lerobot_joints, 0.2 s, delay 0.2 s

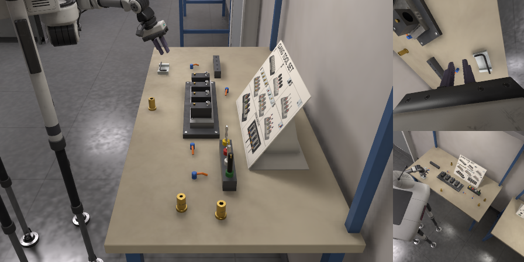R joints -81 91 83 137 96 73 72, 643 29 994, 36 -18 -91, -70 59 -40, 20. Torso joints 677. Base. Camera 122 -1378 1610, 35 74 -57, 90 -44 0
{"j1.pos": -80.6, "j2.pos": 90.8, "j3.pos": 82.8, "j4.pos": 136.6, "j5.pos": 96.2, "j6.pos": 73.4, "j7.pos": 71.7, "grip.pos": 18, "t1.pos": 676.6, "forward.pos": 0.0, "left.pos": 0.0, "turn_left.pos": 0.0}

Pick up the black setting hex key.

{"j1.pos": -93.7, "j2.pos": 82.6, "j3.pos": 90.1, "j4.pos": 134.5, "j5.pos": 103.2, "j6.pos": 67.4, "j7.pos": 76.5, "grip.pos": 18, "t1.pos": 676.6, "forward.pos": 0.0, "left.pos": -0.2, "turn_left.pos": 0.0}
